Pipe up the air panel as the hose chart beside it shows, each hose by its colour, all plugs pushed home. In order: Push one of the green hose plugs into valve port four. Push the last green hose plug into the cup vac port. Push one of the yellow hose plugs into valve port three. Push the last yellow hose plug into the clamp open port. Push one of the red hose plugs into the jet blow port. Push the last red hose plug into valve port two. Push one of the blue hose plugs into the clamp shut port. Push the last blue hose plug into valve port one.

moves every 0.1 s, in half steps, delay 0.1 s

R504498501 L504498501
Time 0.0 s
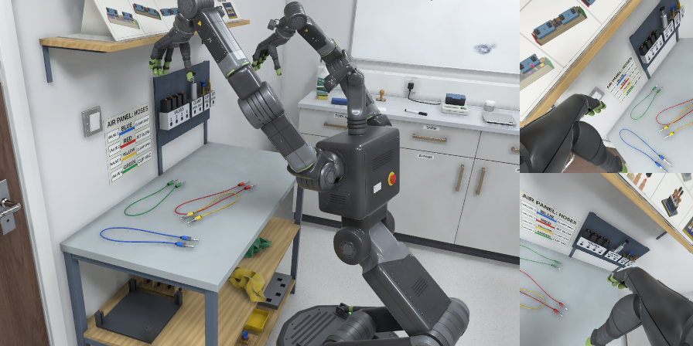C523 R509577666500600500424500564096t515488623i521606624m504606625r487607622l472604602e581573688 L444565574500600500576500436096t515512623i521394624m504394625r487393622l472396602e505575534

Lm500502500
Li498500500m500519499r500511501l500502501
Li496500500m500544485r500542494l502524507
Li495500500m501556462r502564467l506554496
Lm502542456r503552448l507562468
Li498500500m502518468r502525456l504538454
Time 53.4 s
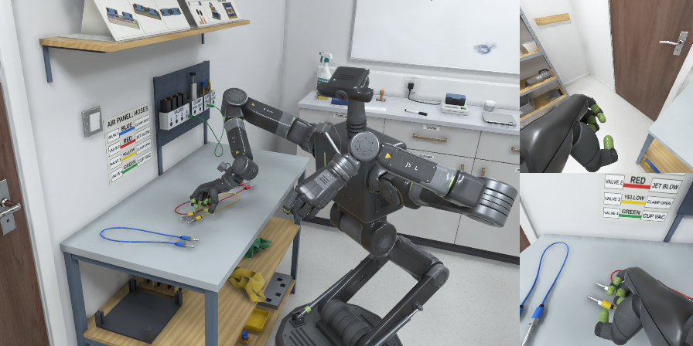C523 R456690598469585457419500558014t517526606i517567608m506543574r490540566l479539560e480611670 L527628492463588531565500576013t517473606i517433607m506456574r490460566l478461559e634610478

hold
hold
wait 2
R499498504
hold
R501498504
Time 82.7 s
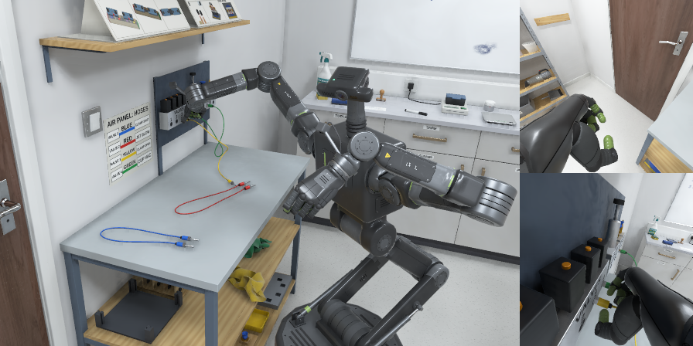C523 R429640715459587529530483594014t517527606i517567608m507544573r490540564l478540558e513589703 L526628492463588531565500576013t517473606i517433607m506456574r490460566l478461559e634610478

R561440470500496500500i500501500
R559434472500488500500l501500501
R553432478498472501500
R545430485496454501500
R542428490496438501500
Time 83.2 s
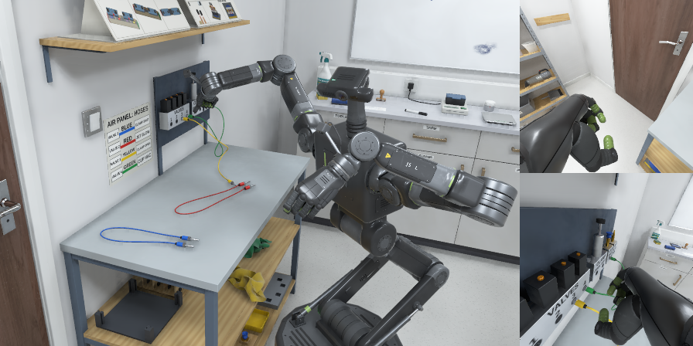C523 R442625709454586521514484598014t517527606i517568608m507543574r490540566l479539560e530584709 L527628492463588531565500576013t517473606i517433607m506456574r490460566l478461559e634610478

R537428491496432501500e610528553
R535428491496428501500e603540549
R532428488494430500500
R535434486494428500500
R537444483494430499500
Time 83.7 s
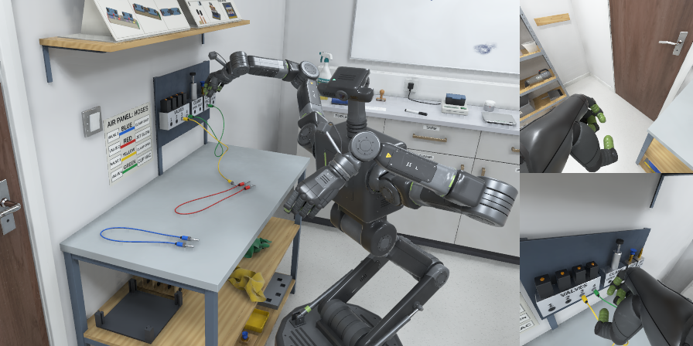C523 R450609705451586489459488590014t517527606i517568608m507543574r490540566l479540560e552594721 L527628492463588531565500576013t517473606i517433607m506456574r490460566l478461559e634610478

R537474483494430499500
R534510482496428499500
R524544488497428497500
R513564491497428497500
R505572495495430495500
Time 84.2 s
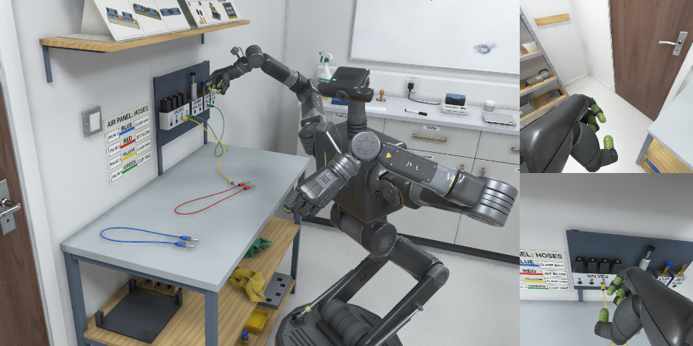C523 R458612701467586461416492553014t517527606i517568608m507543574r490540566l479540560e558614730 L527627492463588531565500576013t517473606i517433607m506456574r490460566l478461559e634610478

R501576496497432495500
R499576498497432495500
R496574499499432496500
R494576499499432496500
R495578497499430496500
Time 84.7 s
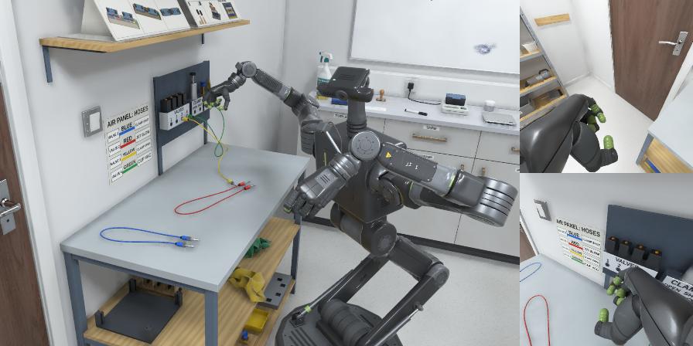C523 R459630700496585448400496501014t517527606i517568608m507543574r490540566l479540560e552629732 L527627492463588531565500576013t517473606i517433607m506456574r490460566l478461559e634610478

R495580497499432496500
R497582497499438496500
R497576497501452496500
R499562498503472497500
R500540498502488499500
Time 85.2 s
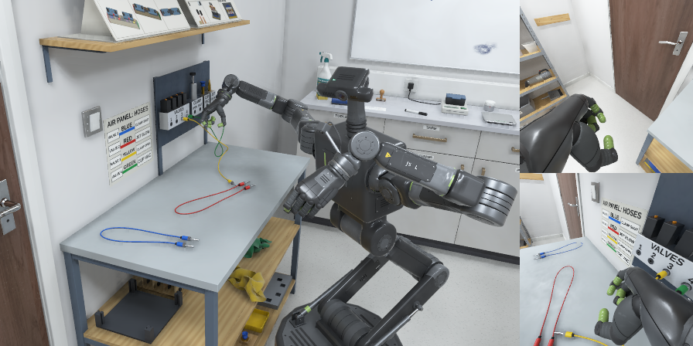C523 R459648700522585451409500458014t517527606i517568608m507543574r490540566l479540560e542633731 L527627492463588531565500576013t517473606i517433607m506456574r490460566l478461559e634610478

R500520498
hold
R500498498
hold
R503498497
R517508482
R536520466
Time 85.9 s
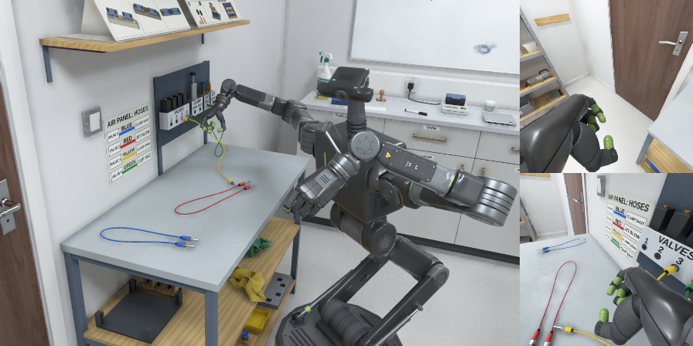C523 R459651700523585452410500457014t517527606i517568608m507543574r490540566l479540560e544633731 L527627492463588531565500576013t517473606i517433607m506456574r490460566l478461559e634610478

R559546447500498500500
R572570436500496500500
R572598436500490500500
R562612442500486500500
R544620456498480500500
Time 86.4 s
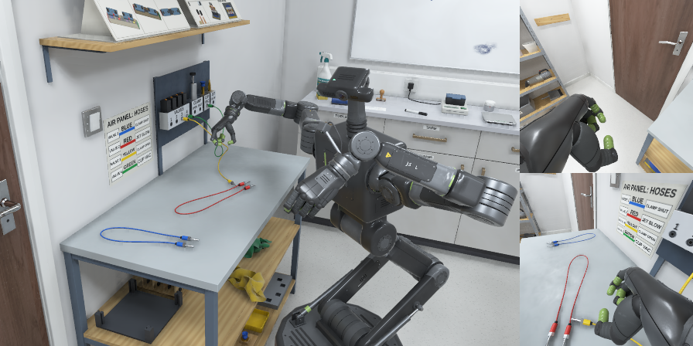C523 R474667688525585454412500453014t517527606i517568608m507543574r490540566l479540560e559635732 L527627492463588531565500576013t517473606i517433607m506456574r490460566l478461559e634610478

R531616469500480500500e504526499
R517596482500484500500
R509566490
R503532497500496500500
hold
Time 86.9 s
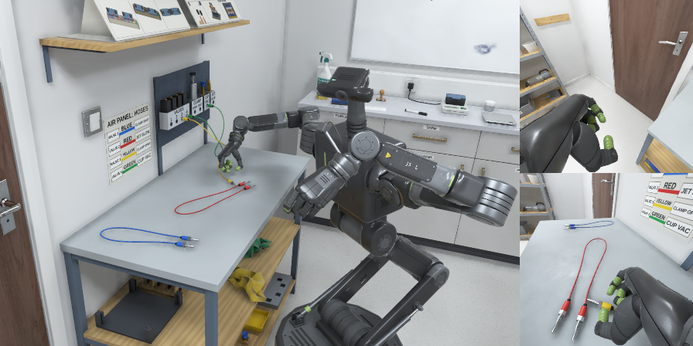C523 R480689682530585456418500443014t517527606i517568608m507543574r490540566l479540560e559640732 L527627492463588531565500576013t517473606i517433607m506456574r490460566l478461559e634610478

hold
hold
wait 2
R496500499
hold
hold
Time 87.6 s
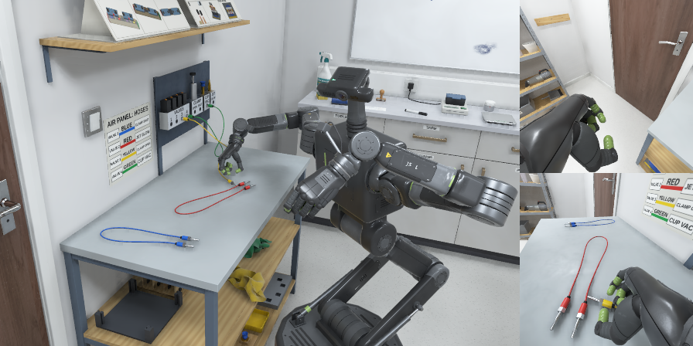C523 R480690683530585456418500443014t517527606i517568608m507543574r490540566l479540560e558640732 L527627492463588531565500576013t517473606i517433607m506456574r490460566l478461559e634610478

hold
R492512492500502500500
R485526488
R483536487
R488534491
R495530495
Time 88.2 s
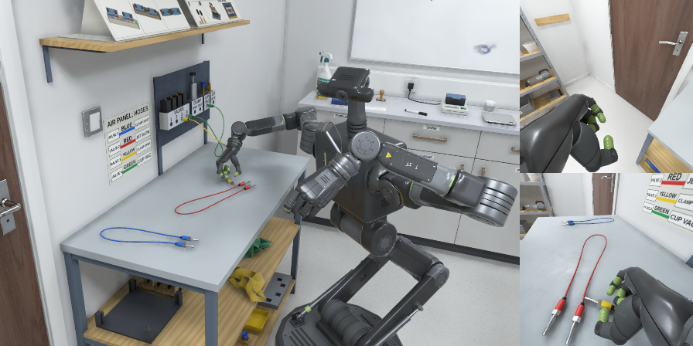C523 R477695681530585456418500443014t517527606i517568608m507543574r490540566l479540560e555640732 L527627492463588531565500576013t517473606i517433607m506456574r490460566l478461559e634610478

R499524498502502500500
hold
hold
hold
Rt500503500i500497500
Rt500505500i500495500
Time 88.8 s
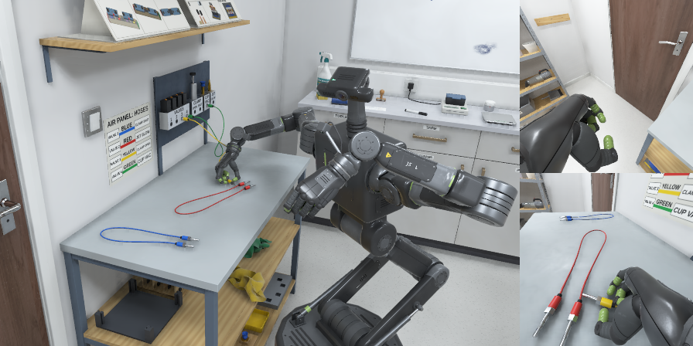C523 R477699680530585456417500444014t517527606i517568608m507543574r490540566l479540560e554641732 L527627492463588531565500576013t517473606i517433607m506456574r490460566l478461559e634610478

hold
Ri501495500
Ri501495500
R500500500t500501500i501495500
Rt500502500i500495500
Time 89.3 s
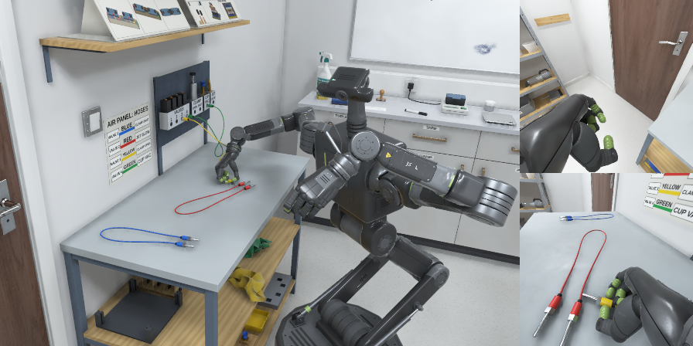C523 R477699680530585456417500444005t517532606i518560608m507543574r490540566l479540560e554641732 L527627492463588531565500576013t517473606i517433607m506456574r490460566l478461559e634610478

Rt500503500i500495500
Rt500500499i500499499
Rt501504498i501496497m500500498r500500498l500500498
Rt501507496i502493495m500500497r500500497
Rt501509496i501492496m500500497l501500497
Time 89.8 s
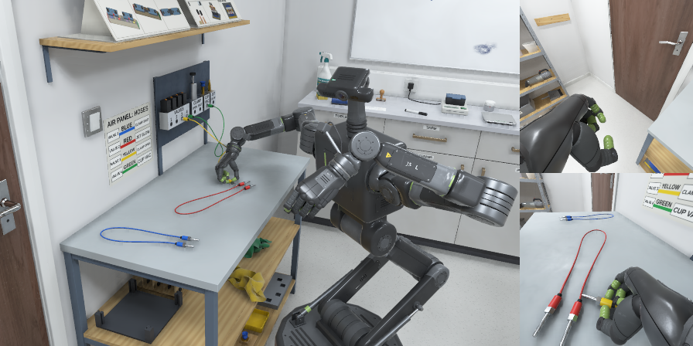C523 R477699681530585456417500444002t518533606i519558607m507543573r490540565l479540559e554641732 L527628492463588531565500576013t517473606i517433607m506456574r490460566l478461559e634610478

Rt501509496i502491496m500500497r500500497
Ri501491496m500500497r500500497l501501498
Rm500500497l500500498
Rm500500497r500500497l500500498
R499494498
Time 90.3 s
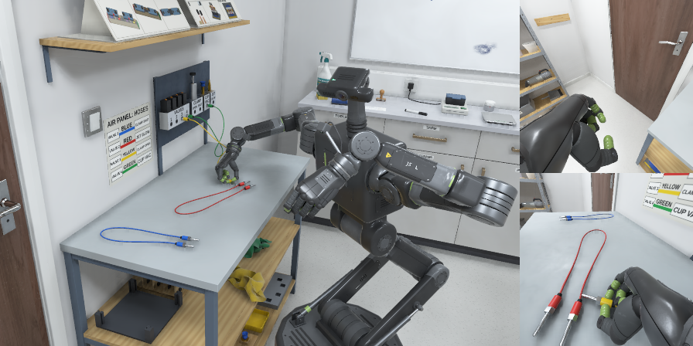C523 R477699681530585456417500444001t518534606i518557608m507543569r490540561l479540555e555641732 L527627492463588531565500576013t517473606i517433607m506456574r490460566l478461559e634610478

R499490498m500500497r500501497l500501498
R500486498
R500484498m500500497r500501498l500501498
R500480500
R498476500
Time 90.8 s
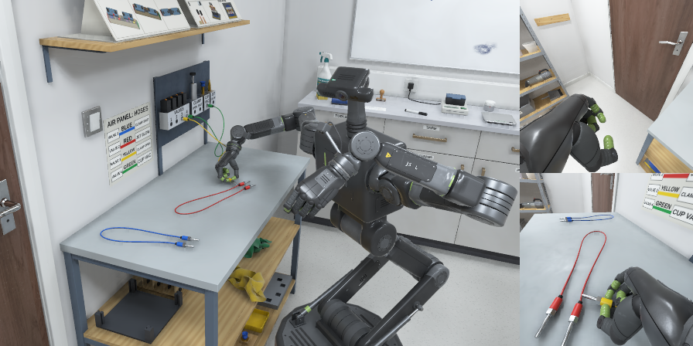C523 R477697680530585456417500444001t518534606i518557608m507543564r490541558l478541552e555640732 L527627492463588531565500576013t517473606i517433607m506456574r490460566l478461559e634610478

R498472500m500501499r500501499l500501499
R500466498
R500448498
R500432498m500501499r499501499
R500416498
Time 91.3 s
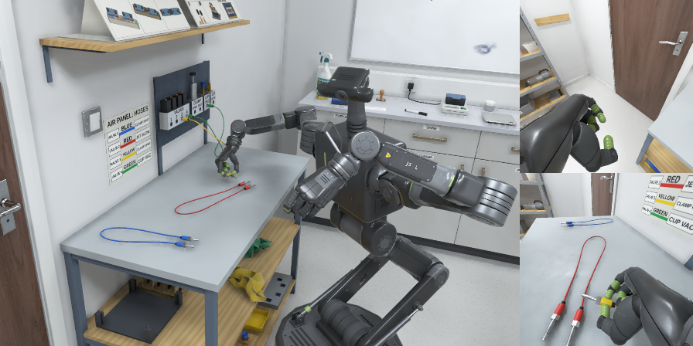C523 R477688681529585457417500444001t518534606i518557608m507544563r490542556l478542551e557638732 L527627492463588531565500576013t517473606i517433607m506456574r490460566l478461559e634610478

R500408498e500496500
R499402498
R498402500
R499404498
R499404498
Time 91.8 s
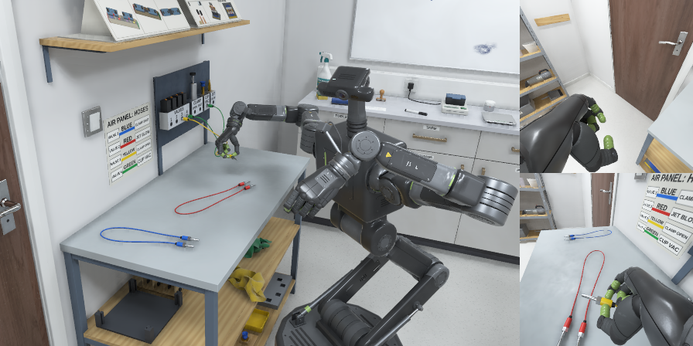C523 R477666681529585457417500444002t518534606i518557608m507545562r489543556l478542551e556636732 L527627492463588531565500576013t517473606i517433607m506456574r490460566l478461559e634610478

R500410498
R500418500
R500430498
R499442498
R499464498
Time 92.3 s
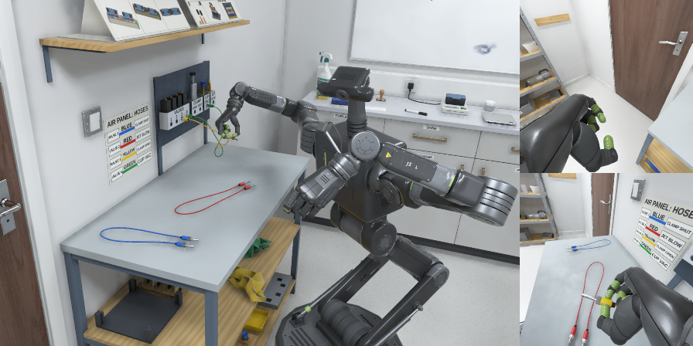C523 R477647681529585456417500444002t518534606i518557608m507545562r489543556l478542551e552634732 L527627492463588531565500576013t517473606i517433607m506456574r490460566l478461559e634610478

hold
hold
hold
hold
hold
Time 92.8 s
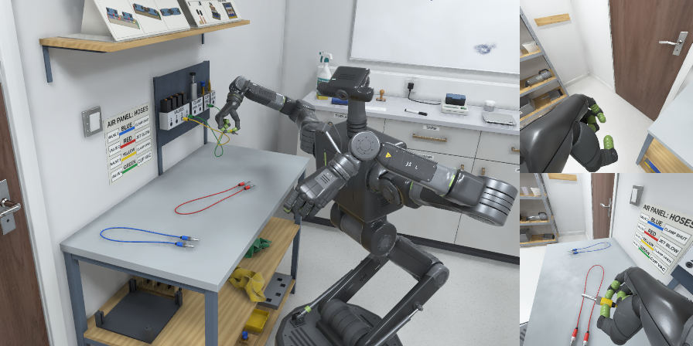C523 R477644680530585456417500444002t518534606i518557608m507545562r489543556l478542551e551633732 L527627492463588531565500576013t517473606i517433607m506456574r490460566l478461559e634610478

hold
R500488500500508500500
R502478500500516500500
R501468502500526500500e518502501
R503464503502530500500e525498500
R503456505502538500500
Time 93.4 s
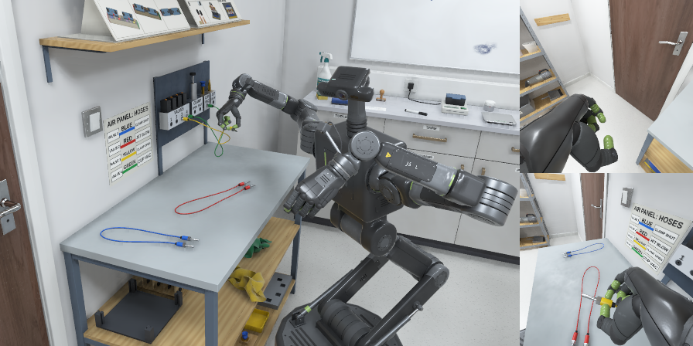C523 R477639681523585453410500456002t518534606i518557608m507545562r489543556l478542551e554633732 L527627492463588531565500576013t517473606i517433607m506456574r490460566l478461559e634610478

R504452507502542500500
R505450512500544500500
R506452516500546500500
R507456522500546500500
R506460526502546500500
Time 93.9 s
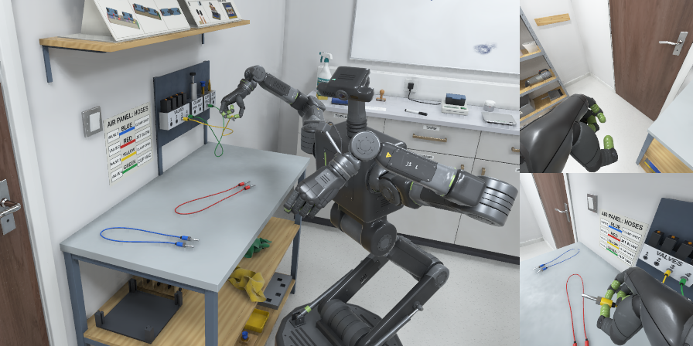C523 R478628684505585448400500491002t518534606i518557608m507545562r489543556l478542551e563628732 L527627492463588531565500576013t517473606i517433607m506456574r490460566l478461559e634610478

R505464530502544500500
R504468534502544500500
R504478540502546500500
R503488544502546500500e540480488
R501498546500544498500e526500494
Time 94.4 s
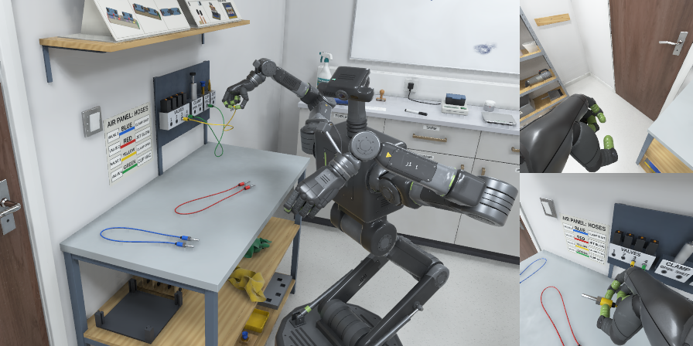C523 R478622693486586451404500528002t518534606i518557608m507545562r489543556l478542551e573622729 L527627492463588531565500576013t517473606i517433607m506456574r490460566l478461559e634610478

R498502547500544498500e510516501
R496506547502546499500e503522503
R496510547502546499500e501520502
R495514544502546499500e500514502
R491516543502546499500e506498500
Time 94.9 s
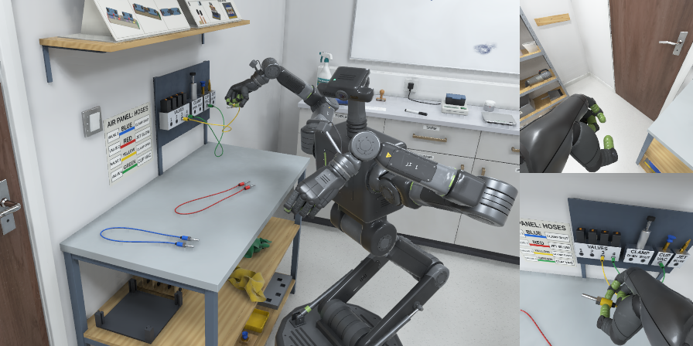C523 R477624705470586460420500561002t518534606i518557608m507545562r489543556l478542551e575625729 L527627492463588531565500576013t517473606i517433607m506456574r490460566l478461559e634610478

R490520541502546499500e500494500
R488520540502546499500e491500504
R486520538500544498500e484500504
R484520539500546498500e485488502
R482522539502546499500
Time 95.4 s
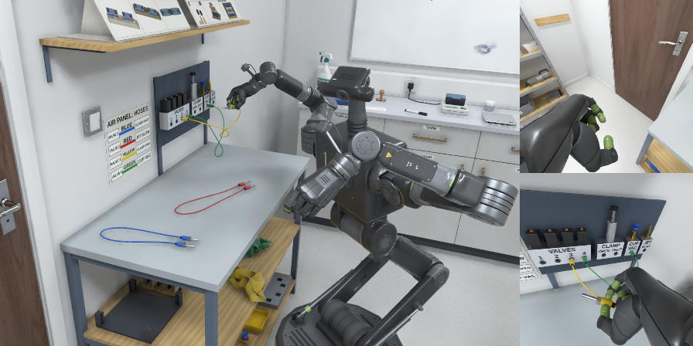C523 R474629716458587474448501585002t518534606i518557608m507545562r489543556l478542551e573624730 L527628492463588531565500576013t517473606i517433607m506456574r490460566l478461559e634610478

R480522536502546499500
R477522533502544499500
R475522535500546498500
R473522534500546498500
R473520534500546498500e453464498
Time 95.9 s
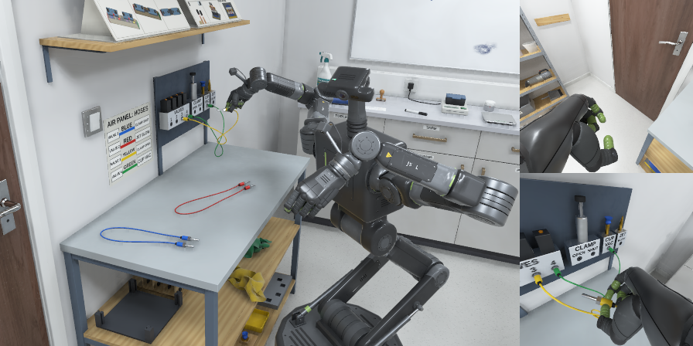C523 R468634725453588491483500599002t518534606i518557608m507545562r489543556l478542551e566618730 L527627492463588531565500576013t517473606i517433607m506456574r490460566l478461559e634610478

R469520531500546498500e445466498
R467518531500546498500
R464518526500544500500
R462516527500542500500e427486494
R458514526502540499500e429478488
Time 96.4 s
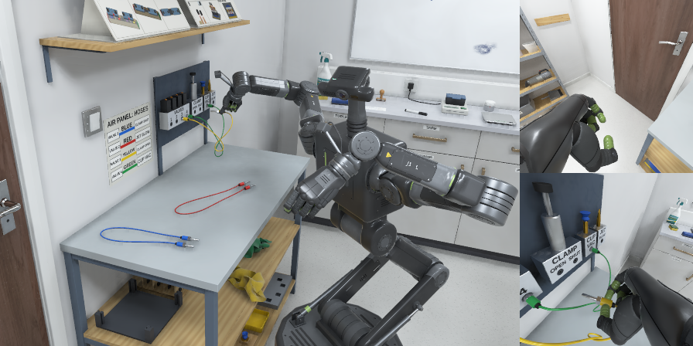C523 R461639733453588509519501598002t518534606i518557608m507545562r489543556l478542551e551612729 L527628492463588531565500576013t517473606i517433607m506456574r490460566l478461559e634610478

R458514526500536498500e432476485
R457514524500524498500e442480485
R457510522500514500500e453494490
R460506519
R465504516
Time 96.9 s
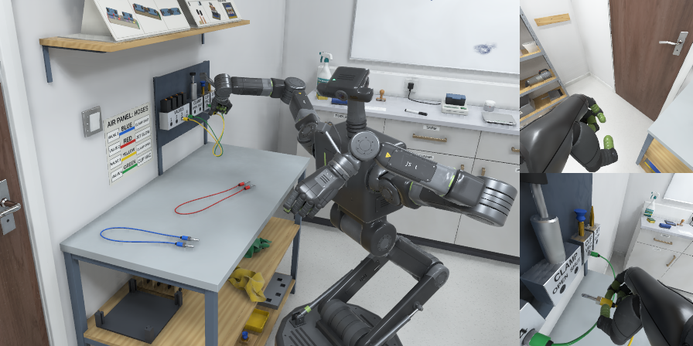C523 R451642739457589517537500593002t518534606i518557608m507545562r489543556l478542551e537609726 L527628492463588531565500576013t517473606i517433607m506456574r490460566l478461559e634610478

R472502511502502500500
R480502507
R489500503
hold
hold
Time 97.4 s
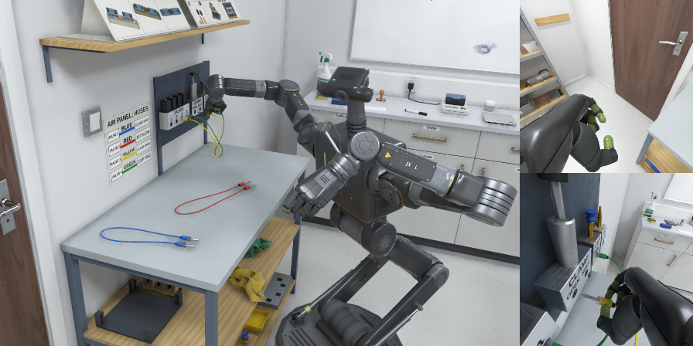C523 R446643741457589518538500592002t518534606i518557608m507545562r489543556l478542551e533611725 L527628492463588531565500576013t517473606i517433607m506456574r490460566l478461559e634610478

hold
hold
hold
R500496498
Rt500508496i502491495
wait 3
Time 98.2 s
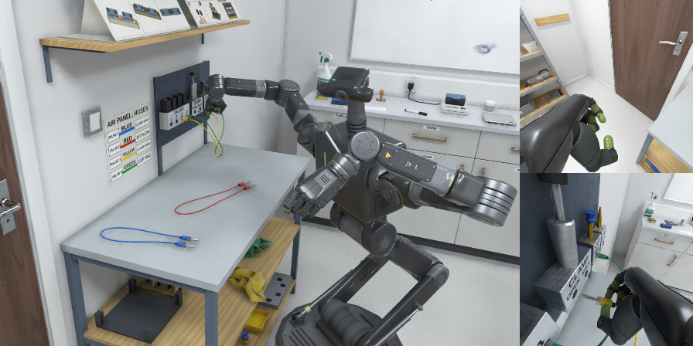C523 R446643741457589518538500592002t517534606i519557608m507545562r489543556l478542551e533611725 L527628492463588531565500576013t517473606i517433607m506456574r490460566l478461559e634610478

hold
hold
R497498497500502502500
R492500498
R485500500500502502500
R480500505
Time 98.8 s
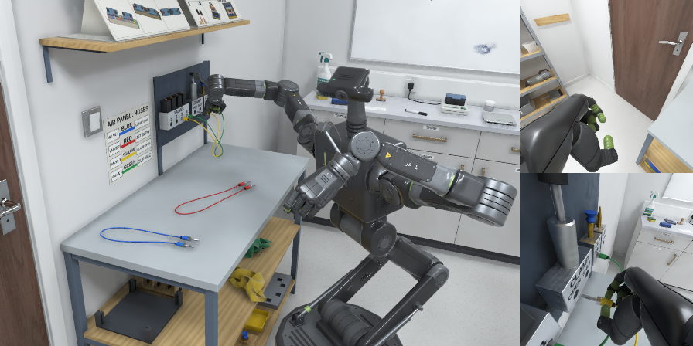C523 R445643741457588518539500592002t517534606i519557608m507545562r489543556l478542551e532612725 L527628492463588531565500576013t517473606i517433607m506456574r490460566l478461559e634610478

R478498507
R480498505
R489498503
hold
hold
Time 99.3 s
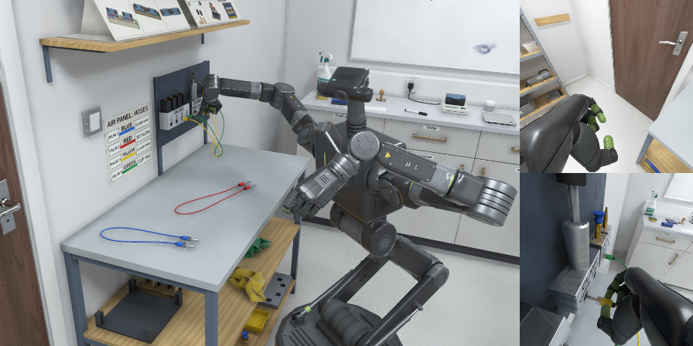C523 R441643742457588518539500592002t517534606i519557608m507545562r489543556l478542551e528614724 L527628492463588531565500576013t517473606i517433607m506456574r490460566l478461559e634610478

R500496498
hold
hold
R500498498
Rt501509495i502490494
R494498500t502515492i503485491m500500501
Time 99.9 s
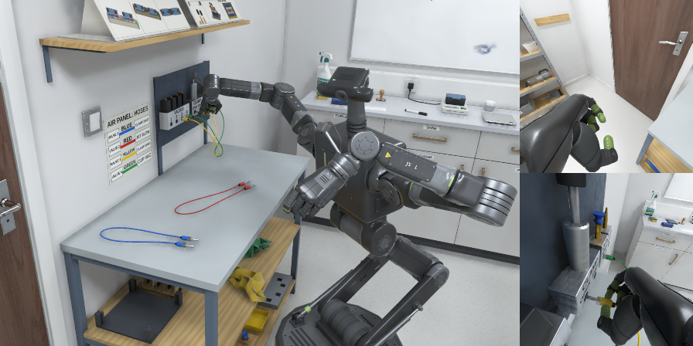C523 R441643742456588518539500592002t517534606i519557608m507545562r489543556l478542551e528614724 L527628492463588531565500576013t517473606i517433607m506456574r490460566l478461559e634610478

R484498504t502516491i503484490
R473498508t502517491
R468498510i504483490
R468498510i504483489m500500499
R468500510
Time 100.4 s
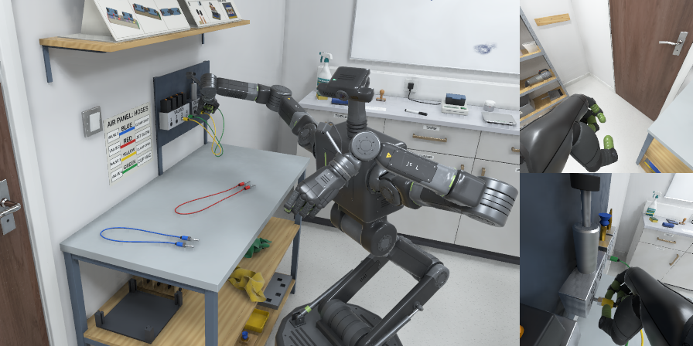C523 R437643744457588518539500592001t515535606i518557608m507545563r489543556l478542551e523618723 L527627492463588531565500576013t517473606i517433607m506456574r490460566l478461559e634610478

R475500508
hold
R489500503
hold
hold
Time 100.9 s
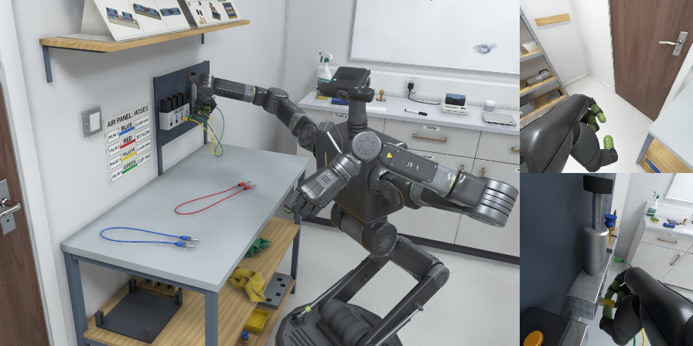C523 R435643744457588518540500592001t514535606i518557608m507545562r489543556l478542551e521620723 L527627492463588531565500576013t517473606i517433607m506456574r490460566l478461559e634610478

hold
hold
hold
R496500501
R502500499t505512494i503487492
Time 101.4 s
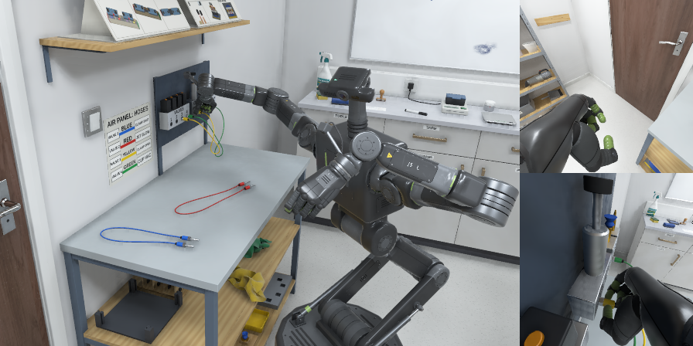C523 R435643744456588519540500592001t513535606i518557608m507545562r489543556l478542551e521619723 L527627492463588531565500576013t517473606i517433607m506456574r490460566l478461559e634610478

R505500497t502504498i501495498
Rt499500500i500501500
Rt499499500
R500500498t499498500i500502500
Rt500497500i500502499
Rt500494501i499507499m500499502r500499501l500499501
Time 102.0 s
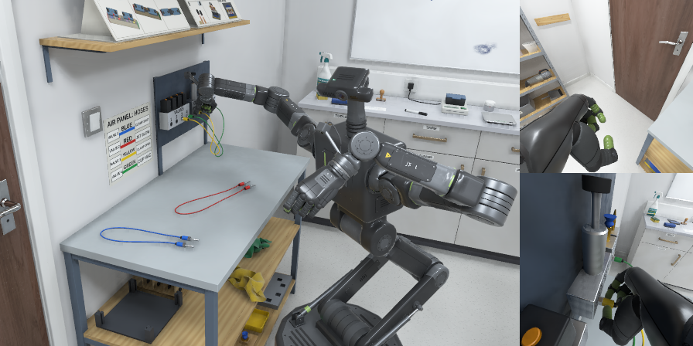C523 R435643744456588518539500592004t514533606i518560609m507545562r489543556l478542551e522618723 L527628492463588531565500576013t517473606i517433607m506456574r490460566l478461559e634610478

Rt502491501i499509499m500499506r501497503l500500503
Rt503495501i499506500r500498506l500499504
Rt503499500m500500506r500499504l501498506
R502496499m499500506r500500503
Ri500499500m499500505r500500502l501500502
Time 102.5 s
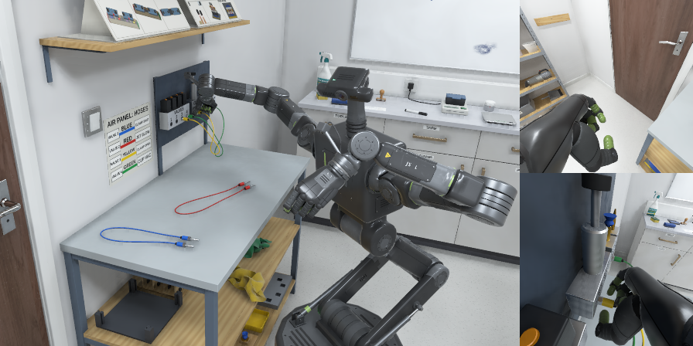C523 R435643744456588518539500592014t516526607i517568608m507544569r490540561l478540556e522618723 L527628492463588531565500576013t517473606i517433607m506456574r490460566l478461559e634610478

Rm500500504r500500502l500500502
R502498499m500500502r500500502
Rr500500502
Rr500500502l501499501
R507492496r500500502
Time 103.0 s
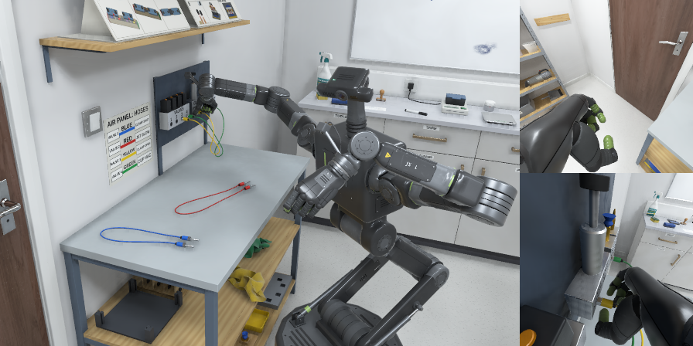C523 R436643744456588518539500592013t517527607i517567608m506544574r490540565l478539559e523618723 L527628492463588531565500576013t517473606i517433607m506456574r490460566l478461559e634610478

R517482492
R533468486t500499500i500501500
R551456478e545452503
R563454471500496500500e563440504
R569462466500490500500e573448504
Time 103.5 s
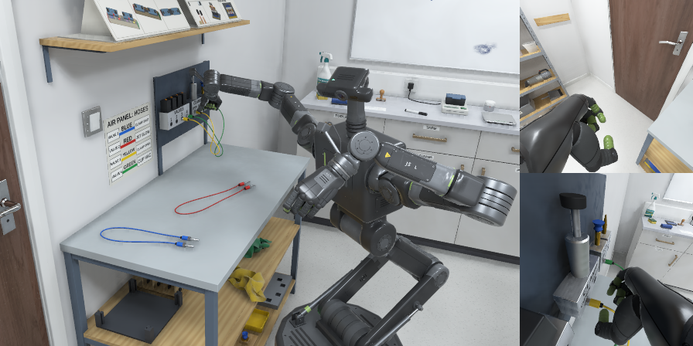C523 R444636741456588518539500592014t517526607i517568608m506544574r490540566l479539560e531610724 L527627492463588531565500576013t517473606i517433607m506456574r490460566l478461559e634610478

R567474465500476500500
R560484466500458500500
R554490466500444500500
R548492465498436500500e608520513
R545494462500432500500e600534511
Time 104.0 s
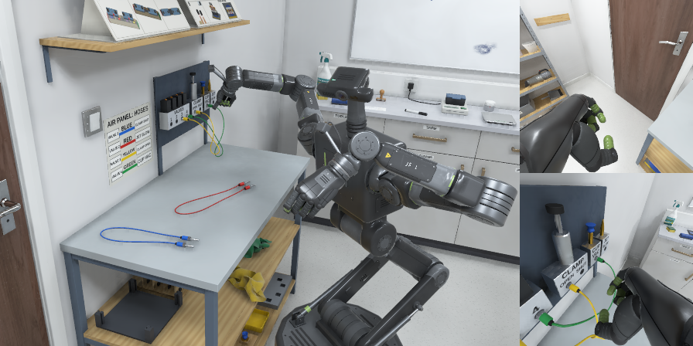C523 R458633733452588503505500600015t517526607i517568608m506544574r490540566l479539560e554607727 L527627492463588531565500576013t517473606i517433607m506456574r490460566l478461559e634610478

R541494461500432500500
R540498459500432500500
R538498458498432500500
R534500457500432500500
R532502455500430500500
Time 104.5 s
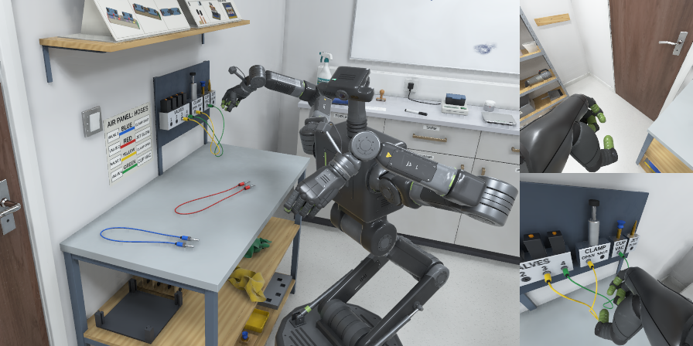C523 R468632722458587477452500588015t517526607i517568608m506544574r490540566l479539560e573618729 L527627492463588531565500576013t517473606i517433607m506456574r490460566l478461559e634610478

R528504454500432502500
R528506454498432501500
R526508453498430500500e505560505
R525510453500430500500e492554506
R521512450500430500500e482552508
